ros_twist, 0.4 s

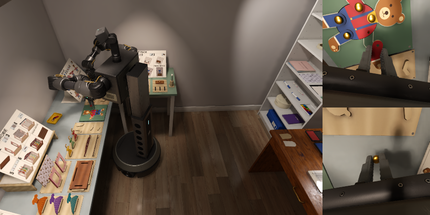R 466 -134 63, 0 0 -100, 80 60 0, 14. L 377 68 51, 3 1 -100, 99 -13 3, 20. Base. Camera -697 1063 1318, 25 -66 -71, -94 -35 0

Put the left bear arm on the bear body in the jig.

right_twist: {linear: {x: -0.027, y: 0.117, z: 0.000}, angular: {x: 0.00, y: 0.00, z: 0.00}}
right_gripper: {position: 0.000}
left_twist: {linear: {x: -0.038, y: 0.036, z: -0.033}, angular: {x: -0.03, y: 0.05, z: 0.31}}
left_gripper: {position: 0.000}
cmd_vel: {linear: {x: 0.000, y: 0.000}, angular: {z: 0.000}}
